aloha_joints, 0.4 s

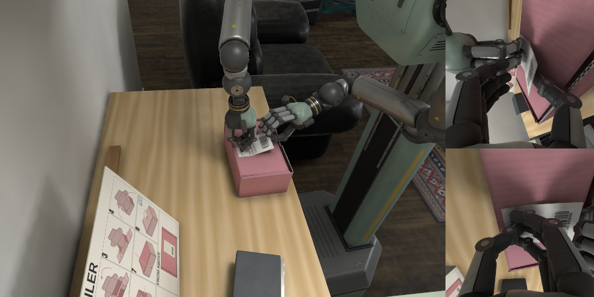R joints 80 9 -112 86 -67 0 -11, 439 -16 108, -14 1 -99, -99 3 14, 0, tips 0 -1 142, 23 -5 141, 0 10 146, -23 -8 141. L joints -19 -5 -67 92 80 -2 -7, 357 -16 135, 90 22 -36, -37 0 -93, 32, tips 0 29 145, 23 -24 147, 0 -21 147, -23 -23 147. Torso joints 873. Base. Camera 682 701 852, -17 -68 -72, -98 21 3
[-0.331, -0.091, -1.175, 1.601, 1.404, -0.035, -0.128, 0.25, 0.000, 0.029, 0.145, 0.023, -0.024, 0.147, 0.000, -0.021, 0.147, -0.023, -0.023, 0.147, 1.398, 0.161, -1.963, 1.500, -1.167, 0.000, -0.195, 0.00, 0.000, -0.001, 0.142, 0.023, -0.005, 0.141, 0.000, 0.010, 0.146, -0.023, -0.008, 0.141, 0.873, 0.000, 0.000, 0.000]

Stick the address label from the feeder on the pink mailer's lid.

[-0.400, -0.012, -1.201, 1.698, 1.409, 0.015, -0.136, 0.28, 0.000, 0.031, 0.146, 0.023, -0.021, 0.147, 0.000, -0.021, 0.147, -0.023, -0.021, 0.147, 1.387, 0.158, -1.971, 1.495, -1.158, -0.010, -0.196, 0.00, 0.000, 0.016, 0.132, 0.023, -0.005, 0.141, 0.000, -0.008, 0.140, -0.023, -0.008, 0.141, 0.873, 0.000, 0.000, 0.000]
